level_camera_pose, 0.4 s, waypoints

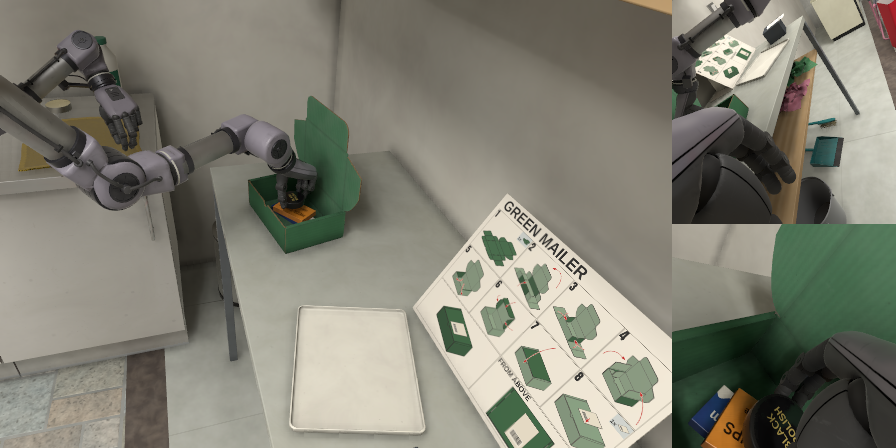R -63 659 1010, 0 100 1, 59 0 81, 51, tips 15 12 124, 23 78 125, 5 78 125, -12 42 56, -28 39 51. L -510 593 1122, 9 99 -6, -73 10 67, 36, tips 15 -21 124, 23 -72 125, 5 -72 125, -11 -40 66, -27 -38 60. Base. Camera 722, 4 59 81, 100 -7 0
R484665503500600501559500581051t500500500i500500500m500500500r500500500l500500500 L372648531509599494427510567036t500500500i500500500m500500500r500500500l500500500 B500500500

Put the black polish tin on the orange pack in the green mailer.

R484668503500600501559500581036t502518498i499491499m500490498l500500501 Lt500501500m500499500
